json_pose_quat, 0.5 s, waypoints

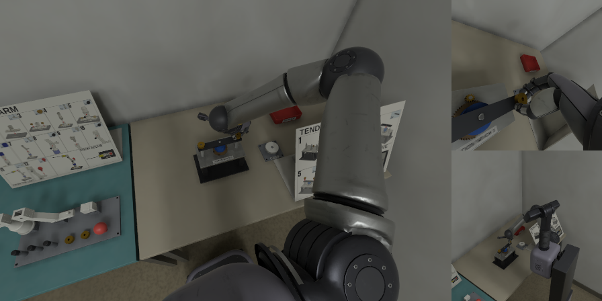R 492 -245 172, 0 0 -100, 42 -91 0, 17, tips 12 23 104, 20 53 105, 5 52 104, -8 36 47. Base. Head -24 57. Camera 114 -29 743, 49 -22 -84, -41 -91 0
{"arm": {"position": [0.492, -0.245, 0.172], "rotation": [0.001, -0.977, -0.213, 0.000], "gripper": 0.017, "thumb": [0.012, 0.023, 0.104], "index": [0.020, 0.053, 0.105], "middle": [0.005, 0.052, 0.104], "ring": [-0.008, 0.036, 0.047]}, "base": [0.000, 0.000, 0.000], "head": [-0.419, 1.002]}

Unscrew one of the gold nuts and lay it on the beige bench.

{"arm": {"rotation": [-0.001, -0.826, -0.564, -0.002], "gripper": 0.002, "thumb": [0.015, 0.044, 0.097], "index": [0.019, 0.044, 0.102], "middle": [0.005, 0.046, 0.102], "ring": [-0.008, 0.036, 0.046]}, "head": [-0.419, 0.999]}
